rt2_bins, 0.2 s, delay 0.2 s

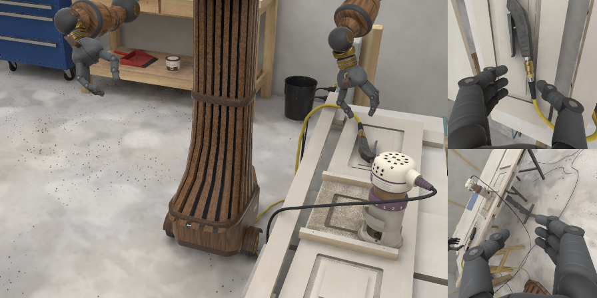R 729 -54 1082, 40 73 -56, 50 -68 -54, 44, tips 0 -32 145, 23 30 147, 0 30 147, -23 30 147. L 344 616 954, 10 40 -91, -8 -91 -41, 49, tips 0 34 145, 23 -34 147, 0 -33 147, -23 -33 146. Camera 1917 706 1611, -84 -29 -47, -34 94 3

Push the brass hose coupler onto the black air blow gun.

0 128 128 128 128 128 128 166 128 128 128 128 128 128 128 128 128 128 128 128 141 113 139 125 120 126 154 128 128 128 128 128 128 128 128 128 128 128 128
